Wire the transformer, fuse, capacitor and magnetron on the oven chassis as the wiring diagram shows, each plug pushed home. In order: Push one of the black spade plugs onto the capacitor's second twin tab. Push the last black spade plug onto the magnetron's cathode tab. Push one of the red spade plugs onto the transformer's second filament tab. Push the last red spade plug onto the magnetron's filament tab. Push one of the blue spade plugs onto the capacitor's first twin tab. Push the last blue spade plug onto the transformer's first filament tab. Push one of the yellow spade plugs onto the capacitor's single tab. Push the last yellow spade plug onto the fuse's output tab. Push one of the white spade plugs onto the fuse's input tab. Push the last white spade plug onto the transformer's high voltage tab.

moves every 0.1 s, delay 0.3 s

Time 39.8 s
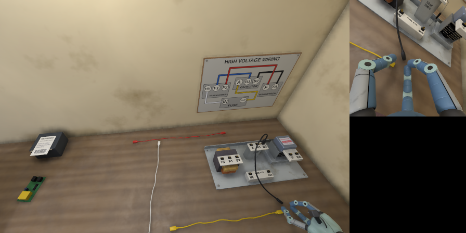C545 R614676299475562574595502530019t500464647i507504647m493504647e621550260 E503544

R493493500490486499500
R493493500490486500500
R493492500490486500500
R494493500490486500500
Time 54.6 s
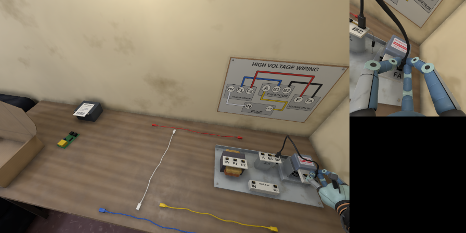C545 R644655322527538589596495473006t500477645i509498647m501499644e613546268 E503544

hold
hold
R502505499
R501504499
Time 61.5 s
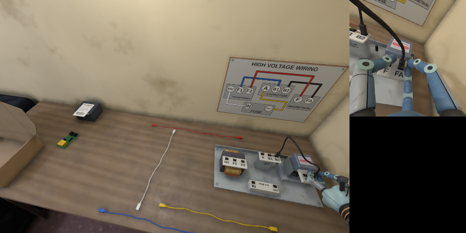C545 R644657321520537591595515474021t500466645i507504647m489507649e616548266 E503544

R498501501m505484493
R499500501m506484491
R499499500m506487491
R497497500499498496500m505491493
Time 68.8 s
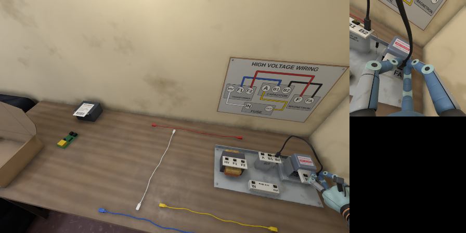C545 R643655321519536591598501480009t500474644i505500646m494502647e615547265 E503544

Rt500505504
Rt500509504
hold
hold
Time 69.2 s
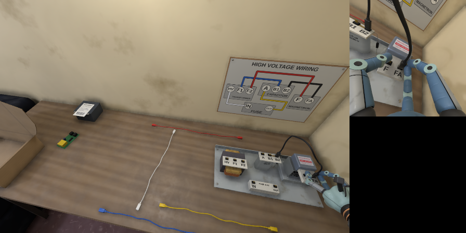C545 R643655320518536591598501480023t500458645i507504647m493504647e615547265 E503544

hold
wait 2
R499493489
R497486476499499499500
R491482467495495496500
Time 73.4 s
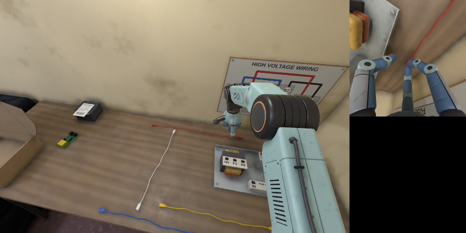C545 R576666388520598501520495598020t500464647i507504647m493504647e558565310 E503544

R501500501
hold
R500500501
hold
hold
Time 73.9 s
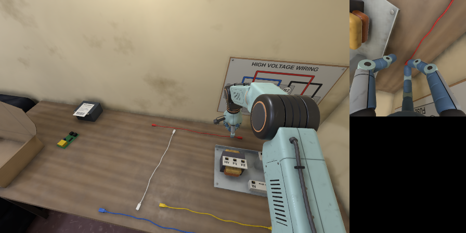C545 R576666389520598501520495598020t500464647i507504647m493504647e558565311 E503544

hold
B499497500
B498489500
B497480500
B496474500
B495473500
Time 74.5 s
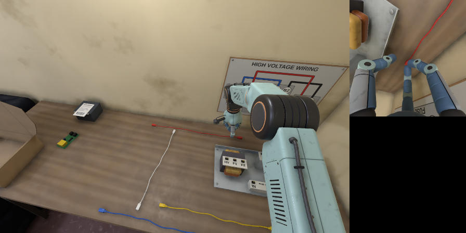C545 R576666389520598501520495598020t500464647i507504647m493504647e559565310 E503544

B496477500
B497484500
hold
hold
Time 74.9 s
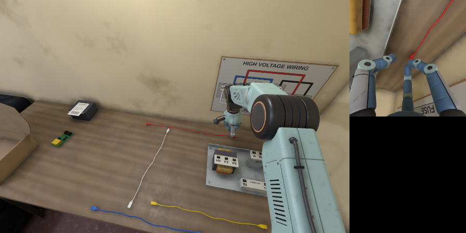C545 R576666389520598501520495598020t500464647i507504647m493504647e559566310 E503544

hold
hold
hold
hold
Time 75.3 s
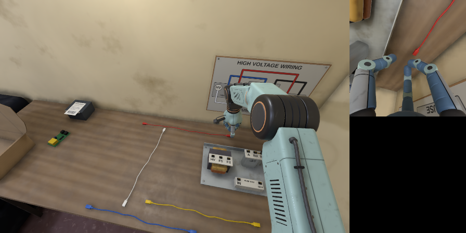C545 R576666389520598501520495598020t500464647i507504647m493504647e558565311 E503544

hold
hold
R502500509
R504501519499500500500
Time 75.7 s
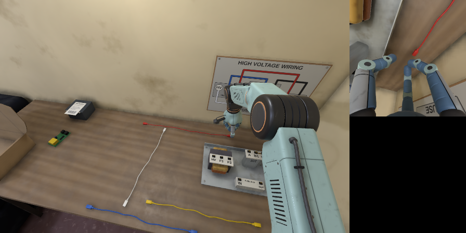C545 R576666389520598501520495598020t500464647i507504647m493504647e558565311 E503544

R505505526498500500500
R505510527498500500500
R504516518498500500500
R502520508498500500500
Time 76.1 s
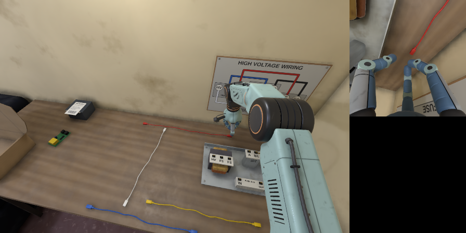C545 R577666394520598500520496598020t500464647i507504647m493504647e559576315 E503544

R500517503498500500500
R500513501
R500507500
hold
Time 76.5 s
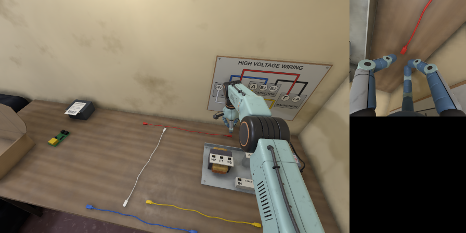C545 R578673401520598496520500598020t500464647i507504647m493504647e560594319 E503544

hold
R499509500500499502500
R499518499501498503500
R500521499
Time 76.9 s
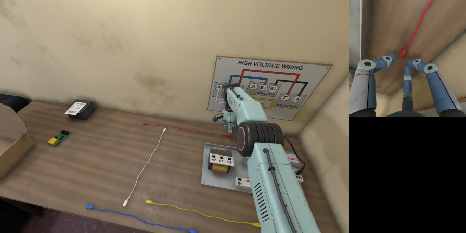C545 R578676401520598496520500598020t500464647i507504647m493504647e560595319 E503544

R499517500
R499513500
R500509500
hold
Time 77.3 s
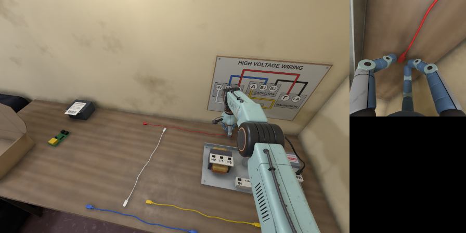C545 R578682400517598497519500598020t500464647i507504647m493504647e560597319 E503544

hold
Rt500501500
Rt500502499i500502501
Rt500505500i497498500m504498500
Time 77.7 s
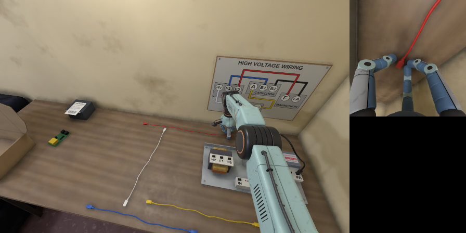C545 R578685401517598497518500598019t500464647i507504646m492504647e560600319 E503544

hold
Rt500504500i497499500
Rt500505500
Rt500505500
Rt500505500
Rt500505500
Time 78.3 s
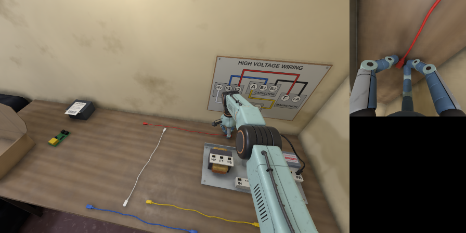C545 R578685401517599497518499598014t500469647i506502647m493503648e560600319 E503544

Rt500505500
Rt500501500i499500499
Rt500515493i480489485m523488484
Rt500529483i465481465m538479463
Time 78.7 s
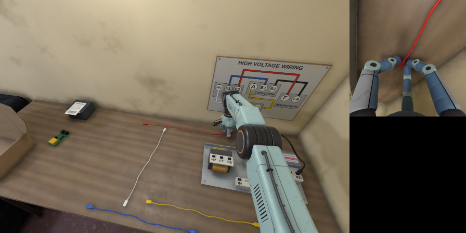C545 R578685401517599497518499598010t500475647i506502647m493503648e560600319 E503544

R500499500t500538473i458477447m544476443
R500494500i459478448m544477444
R500488500t500533477i461479453m543477448
R500484500t500528483i465481463m540479458
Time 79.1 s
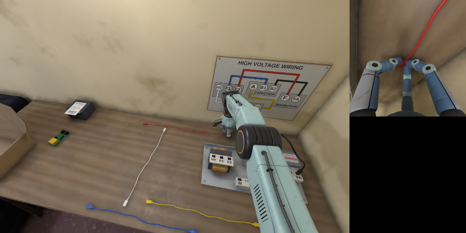C545 R578686401517598497519500598005t500479645i504500645m494501647e560600319 E503544

R500482500t500524486i468483468m537481464
R500481500
R500488499
hold
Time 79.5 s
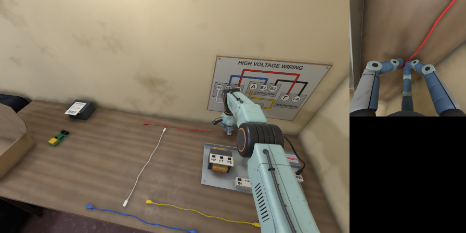C545 R578680401517598497518500598004t500481644i503501645m494502647e560595319 E503544

R500500500
hold
R500502500
R500510500
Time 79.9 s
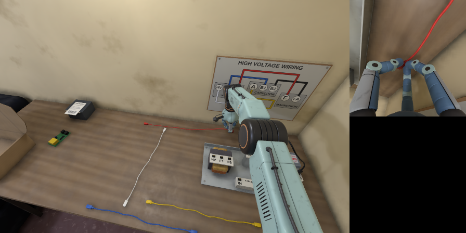C545 R578676400517598497519500598004t500480644i503501645m494502647e560592318 E503544

R500518500
R500518500
R500515500
R500508500
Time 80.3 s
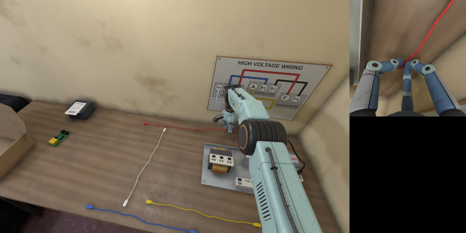C545 R578678401517598497519500598004t500480644i503501645m494502647e560594319 E503544

hold
hold
hold
Rt500508496i482491487m523489483
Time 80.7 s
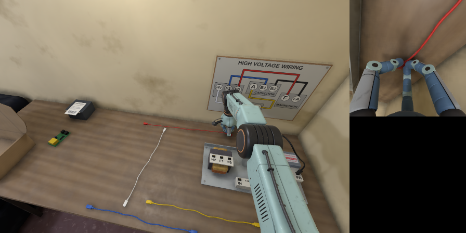C545 R578684400517598497519500598004t500480644i503501645m494502647e560598319 E503544

Rt500477499i504503501m499502499
Rt500480498
Rt500480496
Rt500495501
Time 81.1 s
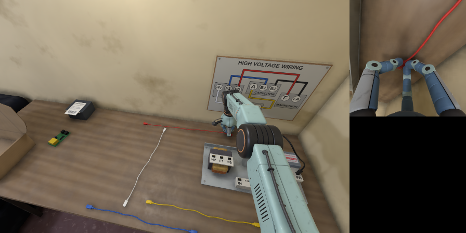C545 R578684400517598497519500598009t500475644i504500645m493501647e560598319 E503544

Rt500503504
Rt500507504
Rt500505502
hold
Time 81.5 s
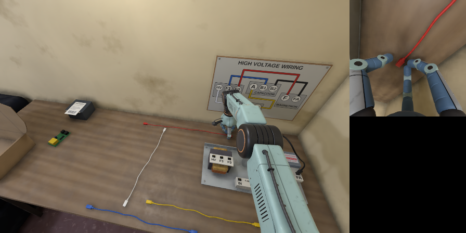C545 R578684400517598497519500598023t500459644i507503646m492504647e560598319 E503544

Rt500501501
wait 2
R500492500
R500485500
R500482500
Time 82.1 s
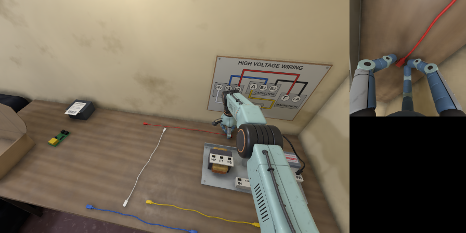C545 R578684400517598497519500598019t500464647i507503646m492504647e560598319 E503544

R501483500499500500500
R501489500
hold
hold
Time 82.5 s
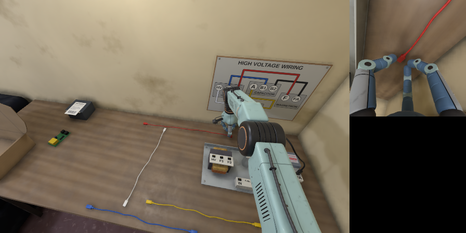C545 R578678400517598497518500598019t500464647i507503646m492504647e560594319 E503544

hold
R505495493501502499500
R512490486501504499500
R518485479502506499500
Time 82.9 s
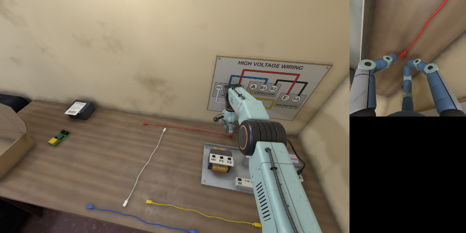C545 R578676400517598496519500598019t500464647i507503646m492504647e560594319 E503544

R521485475502508499500
R519485476502507499500
R515488481501506499500
R512490486500505499500
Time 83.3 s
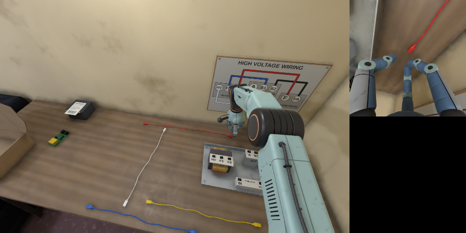C545 R585670392519598498527497596019t500464647i507504646m492504647e563575314 E503544

R508493490500503499500
R504497495
R501499498
hold
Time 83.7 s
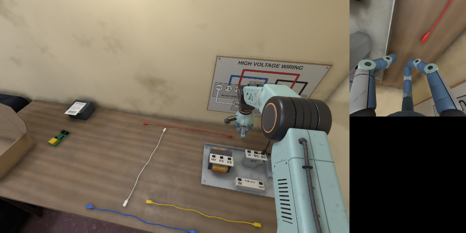C545 R590666386520598498533495594019t500464647i507504646m492504647e565567311 E503544

hold
B500501500
B501505500
B502513500
B503521500
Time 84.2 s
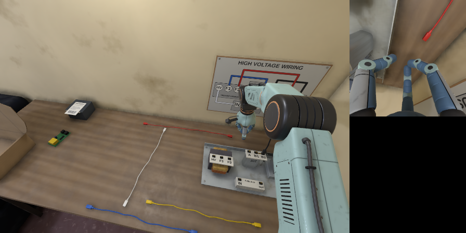C545 R591666385520598498534495594019t500464647i507504646m492504647e565565310 E503544

B504525500
B505525501
B504520501
B502512500
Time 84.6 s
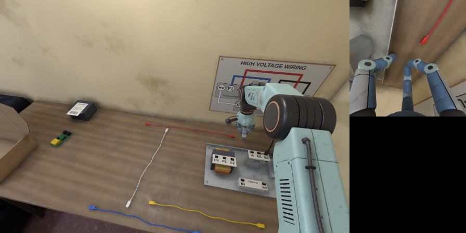C545 R591666385520598498534495594019t500464647i507504646m492504647e564565310 E503544

hold
hold
hold
hold
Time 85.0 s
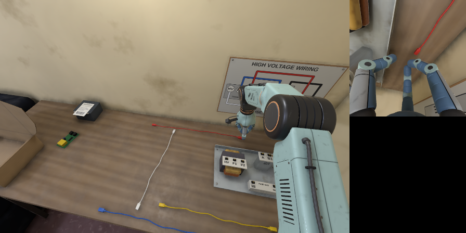C545 R591666385520598498534495594019t500464647i507504646m492504647e566565309 E503544

hold
R500500500
hold
hold
